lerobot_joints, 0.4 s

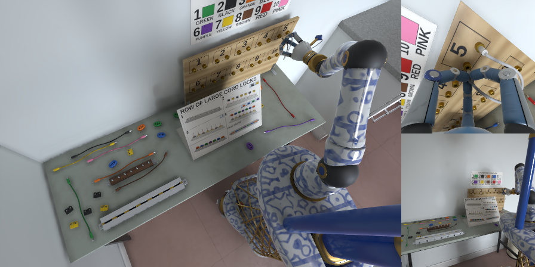R joints 13 42 -19 108 134 63 32, 695 -158 291, 96 20 -20, -20 -5 -98, 6, tips 0 -6 132, 12 6 132, -12 6 132. Torso joints 586. Base. Camera 32 497 1016, 38 -16 -91, -29 -96 4
{"j1.pos": 13.0, "j2.pos": 42.1, "j3.pos": -18.8, "j4.pos": 108.0, "j5.pos": 133.6, "j6.pos": 63.0, "j7.pos": 31.8, "grip.pos": 4, "thumb_x.pos": 0.0, "thumb_y.pos": -6.3, "thumb_z.pos": 131.8, "index_x.pos": 11.6, "index_y.pos": 6.0, "index_z.pos": 131.9, "middle_x.pos": -11.6, "middle_y.pos": 5.8, "middle_z.pos": 131.7, "t1.pos": 585.7, "forward.pos": 0.0, "left.pos": 0.0, "turn_left.pos": 0.0}

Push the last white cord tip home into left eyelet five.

{"j1.pos": 12.4, "j2.pos": 43.1, "j3.pos": -18.4, "j4.pos": 106.4, "j5.pos": 134.7, "j6.pos": 62.1, "j7.pos": 31.1, "grip.pos": 0, "thumb_x.pos": 0.0, "thumb_y.pos": 5.1, "thumb_z.pos": 121.5, "index_x.pos": -6.7, "index_y.pos": -3.8, "index_z.pos": 116.5, "middle_x.pos": 6.5, "middle_y.pos": -3.6, "middle_z.pos": 116.9, "t1.pos": 585.7, "forward.pos": 0.3, "left.pos": 0.0, "turn_left.pos": 0.0}
